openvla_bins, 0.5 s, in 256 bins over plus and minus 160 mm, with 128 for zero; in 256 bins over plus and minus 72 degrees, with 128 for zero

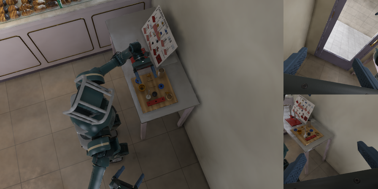R -48 395 1214, 51 -56 65, 84 17 -52, 110. L 38 -95 1462, 38 93 -1, -87 35 -35, 98. Base. Camera 1819, 1 -36 -93

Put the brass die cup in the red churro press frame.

128 128 128 128 128 128 255 115 131 217 138 121 117 176 128 128 128
